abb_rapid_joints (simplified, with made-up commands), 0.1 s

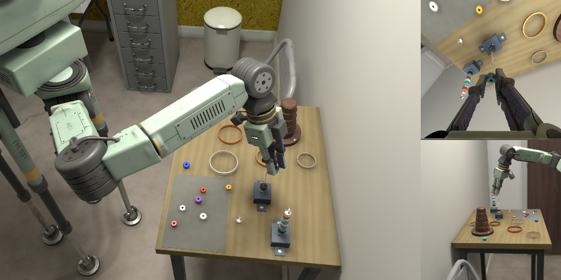R joints 37 110 -76 101 -87 92 -112, 764 134 161, 35 -1 -94, 4 100 0, 18. Torso joints 573. Base. Camera 911 -391 875, -34 54 -77, 84 54 1
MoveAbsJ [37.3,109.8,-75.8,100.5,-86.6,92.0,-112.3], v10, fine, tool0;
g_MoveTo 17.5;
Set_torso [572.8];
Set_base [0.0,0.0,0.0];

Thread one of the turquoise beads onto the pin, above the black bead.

MoveAbsJ [39.3,108.8,-73.9,103.5,-85.7,91.1,-117.9], v150, fine, tool0;
g_MoveTo 13.8;
